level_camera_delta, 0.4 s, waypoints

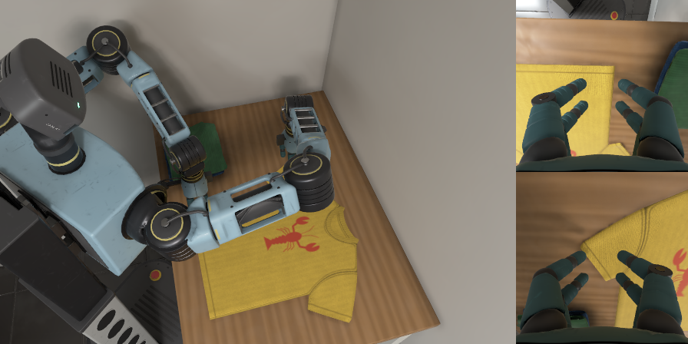R 108 959 718, -1 100 0, 26 0 -96, 42, tips 19 -29 131, 19 29 131, -19 29 131, -19 -29 131. L -163 960 572, -1 100 0, -26 0 97, 42, tips 19 29 131, 19 -29 131, -19 -29 131, -19 29 131. Base. Camera 1033, 0 82 57, 100 -1 0

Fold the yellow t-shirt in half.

R499557493500501499501t500500500i500500500m500500500r500500500 L502557495500500500501t500500500i500500500m500500500r500501500 B500500500
